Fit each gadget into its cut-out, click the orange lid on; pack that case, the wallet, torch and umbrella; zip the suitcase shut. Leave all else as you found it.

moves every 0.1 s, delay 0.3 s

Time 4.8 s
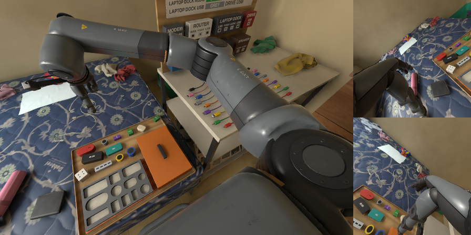C550 R412585342500600500444501583096t517487622i529606624m506607625r487540567e514542342 L359596250500600500556500417096t517513622i529394623m506393625r482393621e413592163 E466550

hold
hold
hold
hold
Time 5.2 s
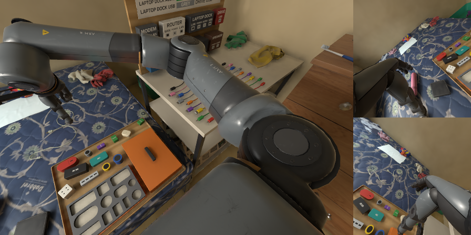C550 R405585335500600500438501578096t517487622i529606624m506607625r487540567e506542343 L358596240500600500562500422096t517513622i529394623m506393625r482393621e418592157 E462550

B500500501
B500500503
B500500507
B500500511
L500500500 B500500514
B500500515
B500500516
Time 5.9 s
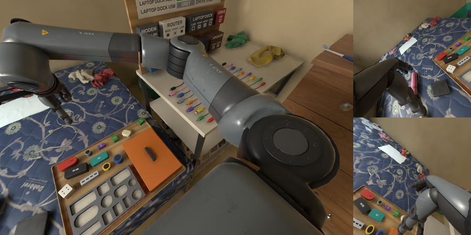C550 R405585335500600499438501578096t517487622i529606624m506607625r487540567e506542342 L358596240500600500562500422096t517513622i529394623m506393625r482393621e418592157 E462550

B500500516
B500500516
B500500514
B500500513
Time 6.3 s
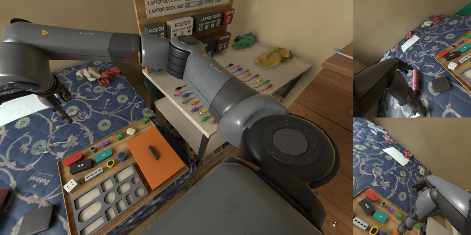C550 R405585335500600500438501578096t517487622i529606623m506607625r487540567e505542342 L358596240500600500562500422096t517513622i529394623m506393625r482393621e419592157 E462550

B500500510
B500500508
B500500504
hold
